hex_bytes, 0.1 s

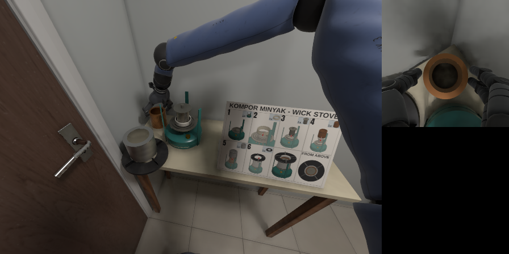R -199 435 658, -31 89 33, 74 1 67, 109, tips 0 -66 176, 15 65 178, -15 65 178. Base. Head 8 40. Camera 535, 0 65 76, 100 0 0

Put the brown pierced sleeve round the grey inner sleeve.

7F57FD80D8008008006DA8008138008007C88008007C9800800800800800800
